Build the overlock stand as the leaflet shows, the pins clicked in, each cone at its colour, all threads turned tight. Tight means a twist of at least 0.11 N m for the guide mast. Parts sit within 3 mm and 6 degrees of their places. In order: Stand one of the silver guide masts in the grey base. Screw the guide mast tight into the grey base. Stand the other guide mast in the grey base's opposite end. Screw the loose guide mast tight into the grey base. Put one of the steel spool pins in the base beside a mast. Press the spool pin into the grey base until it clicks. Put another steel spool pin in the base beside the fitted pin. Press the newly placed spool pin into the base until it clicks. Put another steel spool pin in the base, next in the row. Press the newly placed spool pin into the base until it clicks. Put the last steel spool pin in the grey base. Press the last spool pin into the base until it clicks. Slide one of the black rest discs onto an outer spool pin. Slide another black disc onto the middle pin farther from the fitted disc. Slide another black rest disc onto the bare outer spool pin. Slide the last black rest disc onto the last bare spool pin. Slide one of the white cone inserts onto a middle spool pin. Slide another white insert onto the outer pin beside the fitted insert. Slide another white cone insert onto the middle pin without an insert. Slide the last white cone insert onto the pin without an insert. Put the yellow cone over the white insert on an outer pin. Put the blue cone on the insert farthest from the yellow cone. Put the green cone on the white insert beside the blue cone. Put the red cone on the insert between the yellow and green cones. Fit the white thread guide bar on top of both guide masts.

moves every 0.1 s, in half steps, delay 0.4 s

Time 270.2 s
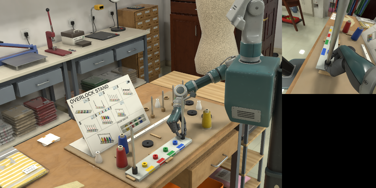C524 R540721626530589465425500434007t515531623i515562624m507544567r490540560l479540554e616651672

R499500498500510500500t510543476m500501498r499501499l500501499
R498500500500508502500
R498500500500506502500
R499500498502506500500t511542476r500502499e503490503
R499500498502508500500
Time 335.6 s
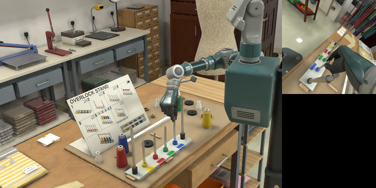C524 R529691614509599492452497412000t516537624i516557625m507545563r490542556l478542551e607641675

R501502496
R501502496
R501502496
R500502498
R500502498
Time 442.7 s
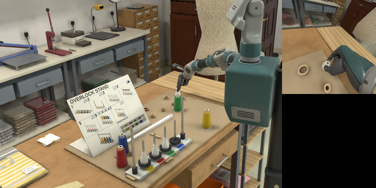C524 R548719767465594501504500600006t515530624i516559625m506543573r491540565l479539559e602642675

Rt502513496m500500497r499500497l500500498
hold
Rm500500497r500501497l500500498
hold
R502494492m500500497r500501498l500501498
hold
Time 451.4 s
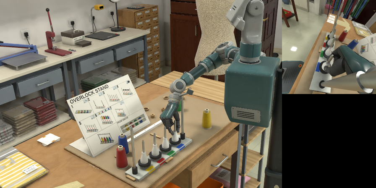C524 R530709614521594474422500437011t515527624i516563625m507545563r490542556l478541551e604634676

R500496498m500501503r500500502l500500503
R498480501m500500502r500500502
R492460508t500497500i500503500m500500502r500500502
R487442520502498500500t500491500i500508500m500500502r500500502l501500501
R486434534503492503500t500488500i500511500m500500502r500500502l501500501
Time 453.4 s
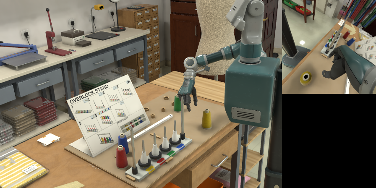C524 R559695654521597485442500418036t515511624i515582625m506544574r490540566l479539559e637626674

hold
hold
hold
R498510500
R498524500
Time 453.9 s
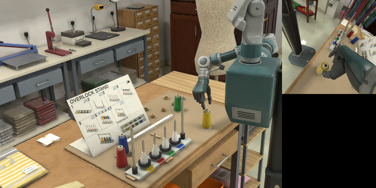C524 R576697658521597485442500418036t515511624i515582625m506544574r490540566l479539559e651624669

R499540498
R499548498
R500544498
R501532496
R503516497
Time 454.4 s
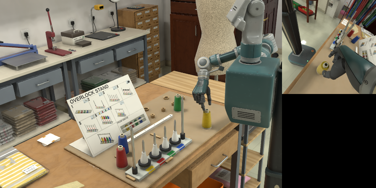C524 R576699659521597485442500418036t515511624i515582625m506544574r490540566l479539559e649624669

hold
hold
Rt500503500i500497500
Rt500505500i500495500
Rt500505500i500495500
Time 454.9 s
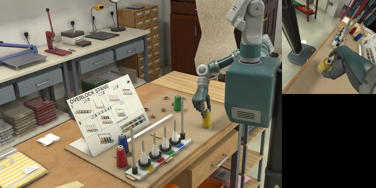C524 R576709659521597485442500418036t515511624i515582625m506544574r490540566l479539559e646626671

Rt500504500i500495500
Rt500504500i500495500
Ri500495500
Rt500503500i500495500
Rt500504500i500495500
Ri500499500
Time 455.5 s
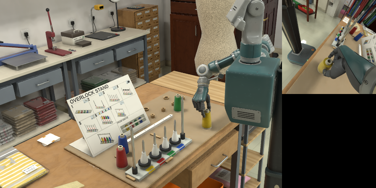C524 R576709659521597485442500418029t515516624i515577626m506544574r490540566l479539559e646626671

Ri500495499
Rt501509498i501489497m500500497r500501498l500500498
Rt501516497i502482496r500500497
Ri502483496m500500497r500500497l501500497
Rt501518496i502483496m500500497r500500497
Rm500500497r500500497l501501498
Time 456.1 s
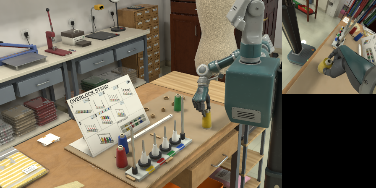C524 R576709659521597485442500418023t515520624i515572626m506544574r490540566l479539559e646626671

Rm500500497r500500497l500500498
Rm500500497r500500497l500500498
R500498498
R499486498m500500497r500501497l500501498
R491472496
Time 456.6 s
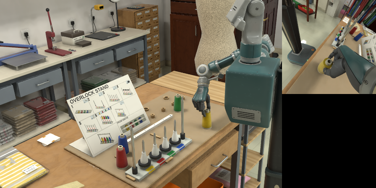C524 R576709659521597485442500418021t515521624i515570625m506544569r490540561l479540555e646626671

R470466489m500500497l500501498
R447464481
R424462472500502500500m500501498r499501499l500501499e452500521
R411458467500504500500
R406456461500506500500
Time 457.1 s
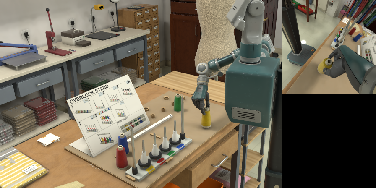C524 R574705659521597485442500418021t515521624i515570625m506544565r490541557l479541552e646625671

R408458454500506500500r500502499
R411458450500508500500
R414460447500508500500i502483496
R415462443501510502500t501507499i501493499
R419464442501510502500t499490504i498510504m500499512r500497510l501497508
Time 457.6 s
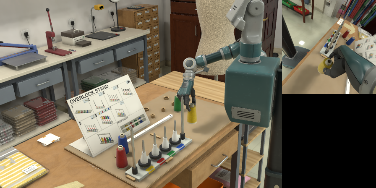C524 R553695651521596484440500420022t515521624i515570625m506545562r490542556l478542551e633626675

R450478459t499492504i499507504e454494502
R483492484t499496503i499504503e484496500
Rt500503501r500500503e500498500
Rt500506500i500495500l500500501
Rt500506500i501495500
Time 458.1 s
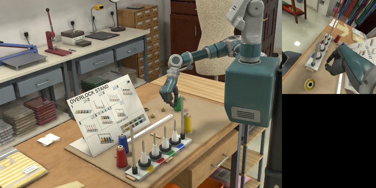C524 R530685637519597483434500425001t516534623i516558624m507543568r490541561l479540555e615626677

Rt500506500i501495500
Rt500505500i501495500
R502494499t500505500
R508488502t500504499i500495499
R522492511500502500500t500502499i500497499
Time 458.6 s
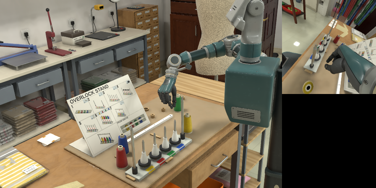C524 R529685637519597483434500425000t515537624i516555626m506544574r490540566l479539560e613625678

R542512524500506500500t500491500i499509501
R560534535500508500500t500477500i499524500
R570550541498508500500t500473500i499529500
R566552540498506500500
R552544531
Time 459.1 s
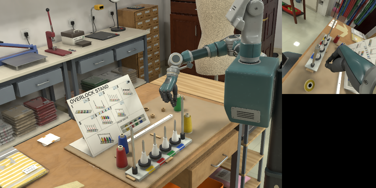C524 R532684639519597483433500426000t515540625i516552626m506544574r490540566l479539560e615625677

R533528516
R515512506
hold
hold
hold
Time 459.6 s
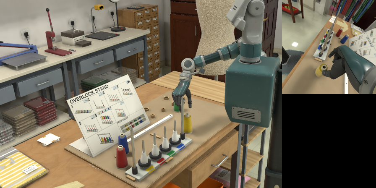C524 R548696649518596481429499430035t515512625i515582626m506544574r490540566l479539560e631627676

R499510496
R499524496
R501540496500502498500
R502546499
R501542496502500500500
R501530496
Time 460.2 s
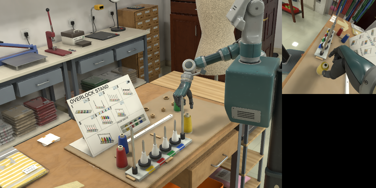C524 R549698649518596481429499429036t515512624i515582626m506544574r490540566l479539560e632627675

R500516498
hold
hold
Rt500504500i500498500
Rt500506500i500496500
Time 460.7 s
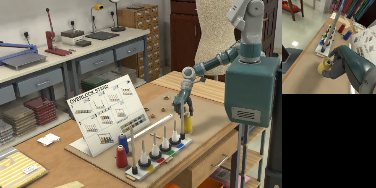C524 R549708649519596481429500430036t515512625i515582626m506544574r490540566l479539560e629630676

hold
Rt500504500i500495500
Rt500504500i500494500
Rt500504500i500494500
Rt500504500i500493500
Rt500501500i500493500
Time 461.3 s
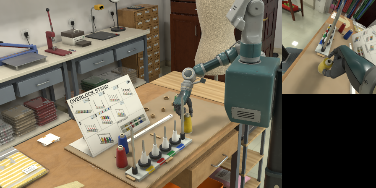C524 R549709649519596481429500430030t515516625i515579626m506544574r490540566l479539560e629630676

Rt500503499i500495499
Rt501510498i501490497m500500498r500500498l500501498
Rt501518496i502485495m500500497r500500497l501500497
Rt501519496i502484496m500500497l501500497
Rt501519496i502483496m500500497r500500497l501501497
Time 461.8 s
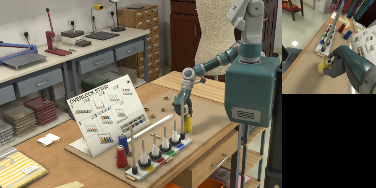C524 R549709649519596481429500430023t515519625i515572626m506544574r490540566l479539560e629630676

Rm500500497r500500497l501501497
Rm500500497
Rm500500497r500500497l500500498
hold
R501496496m500500497r500501497l500500498
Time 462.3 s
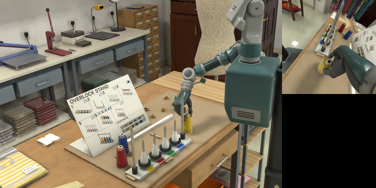C524 R549709649519596481429500430021t515521624i515570625m507544571r490540563l479539556e629630676

R501486496e502492500
R495472495m500500497l500501498e498486501
R477464484m500501498r499501499e487490503
R457460471
R440456459
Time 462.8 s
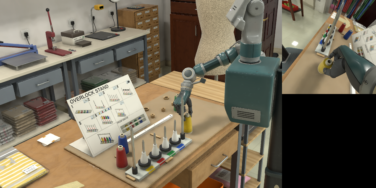C524 R549709649519596481429500430021t515521624i515570625m507544566r490540559l479540553e629630676

R430450448m500500499r500501499l500501500
R426450439500502500500
R426452437500506500500
R429452434500506500500e430484500
R430454432500506500500
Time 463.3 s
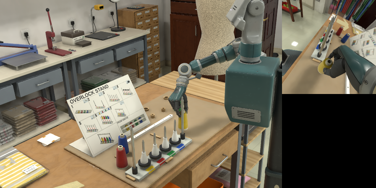C524 R541700644519596481429500430022t515521624i515570625m507545563r490542557l478541551e623628677

R433456429500506502500
R435458427500506502500
R438458424500506500500e427480487
R438460422500506500500e421476479
R439462418500506502500e424476476
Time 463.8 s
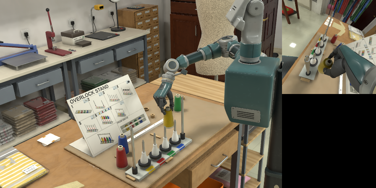C524 R521687628519596481426501433022t515521624i515570625m507545562r490542556l478542551e605625677

R444464415500506502500e426478472
R447466413501508502500e424476466
R449470412e427476462
R451472410500506500500e426476456
R457476412e434476456
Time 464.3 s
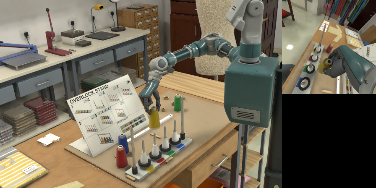C524 R504677608517596479423500437022t515521624i515570625m507545562r490542556l478542551e584620672

R466484428500504502500
R477492449
R489496475
R498496489
hold
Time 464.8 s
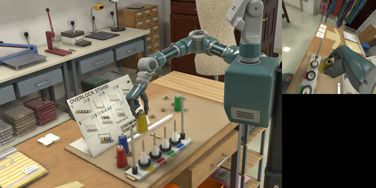C524 R490669585516596479420500441022t515521624i515570625m507545562r490542556l478542551e564613662

hold
R508502483
R517504471502500499500
R522504466
R520504468
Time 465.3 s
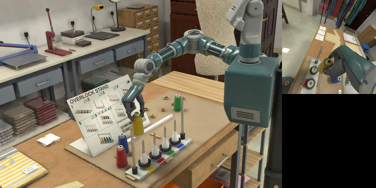C524 R487668579515596478419500441022t515521624i515570625m507545562r490542556l478542551e559611658

R516510475500500498500
R510520484
R506538491e491510494
R503554495
R503568497
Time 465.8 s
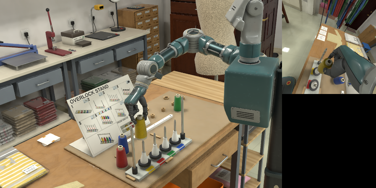C524 R490669573516597479419501441022t515521624i515570625m507545562r490542556l478542551e558610656

R503576497
R502578499
R500576498e487538495
R500562498
R501542496
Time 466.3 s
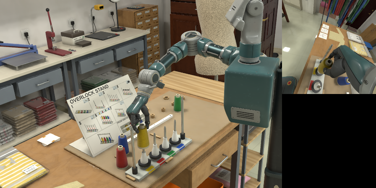C524 R492680571517596479419501441022t515521624i515570625m507545562r490542556l478542551e556614655

R503520497
hold
R502500499
hold
hold
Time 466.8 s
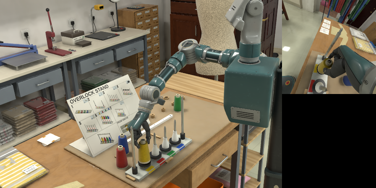C524 R492698571517596479419502441022t515521624i515570625m507545562r490542556l478542551e554623654

hold
R501502496
R503502497
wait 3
Rt501509498i501491498
Rt499500500i500499500
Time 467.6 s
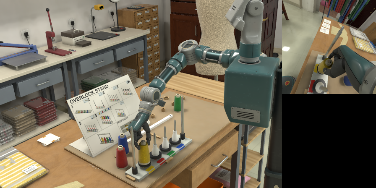C524 R492699571517596479419501441022t515521624i515570625m507545562r490542556l478542551e554623654

Rt500499500i500501500
Rt500499500i500502500
Rt500499500i500502500
Rt500498500i500503500
Rt500494500i500507500m500499504r500499502l501498502
Rt500495500m500499506r500498506l501498503
Rt500498500m500500507l501498506
Ri500501500m500500506
Rm500500505r500500502l500499503
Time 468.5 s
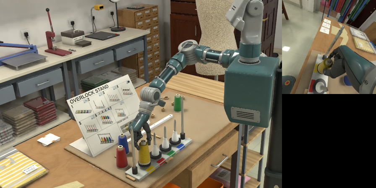C524 R492699571517596479419501441026t515518624i515573626m507545562r490542556l478542551e554624654

Rm500499504r500500502l500500502
R498488500r500500502l500500502
R495466505r500500502
R491454510r500500502
R489454512
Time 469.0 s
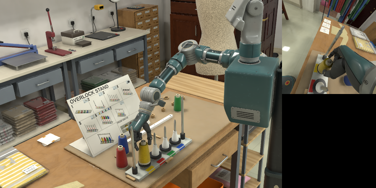C524 R492699571517596479419501441032t515514624i515579626m507544572r490540563l479539557e554624654

R477466527502502500500t500497500i500503500
R460482548501504502500
R445500567e508520508
R437512582500504502500e503528503
R437518586501506502500
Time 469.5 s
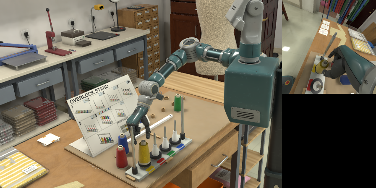C524 R490691573517596479419501442032t515514624i515579626m507543574r490540566l478539559e555621655

R439526584501506502500
R448530572501504502500
R462526555
R478518532501502502500
hold
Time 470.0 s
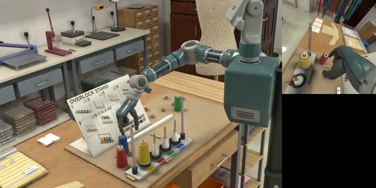C524 R476691592514597479417500445036t515512624i515582626m507543574r490540566l478539559e557625657

R500500500
hold
hold
hold
hold
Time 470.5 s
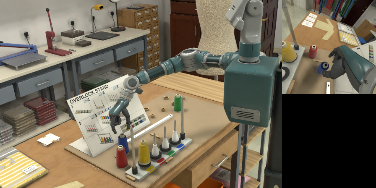C524 R467697605513597479415500447036t515512624i515582626m507543574r490540566l478539559e556633655

R499498496
hold
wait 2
R503510497
R505522497
R503538497
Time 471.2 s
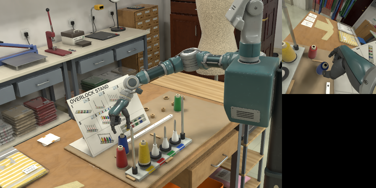C524 R467697605512597479415500447036t515512624i515582626m507543574r490540566l478539559e556633655

R501546496e496522491
R501544496
R500530498
R502516499
hold
hold
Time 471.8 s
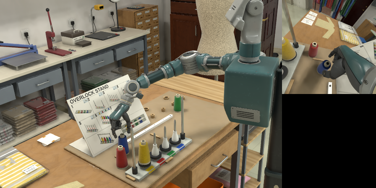C524 R467704605513597479415500447036t515512624i515582626m507543574r490540566l478539559e555637653

Rt500504500i500498500
Rt500506500i500495500
hold
Rt500504500i500495500
Rt500503500i500495500
Rt500503500i500495500
